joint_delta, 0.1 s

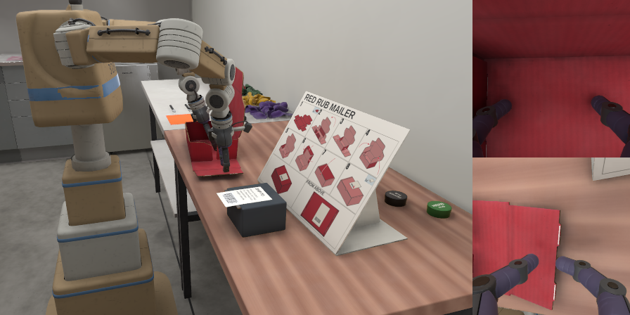R joints 98 47 -119 106 -51 1 -117, 395 -269 43, 11 23 -97, -9 -97 -24, 18, tips 0 -22 146, 0 13 144. L joints 91 -6 -116 82 -62 -17 -97, 434 35 18, 35 -3 -94, -10 -100 -1, 90, tips 0 53 146, 0 -53 146. Torso joints 544. Base. Camera 94 -1381 502, 27 90 -35, 96 -29 0

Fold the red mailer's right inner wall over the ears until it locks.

R465556499482567524424509t500500500i500509502 L486504491491518498487502t500502501i500502502 B500500500
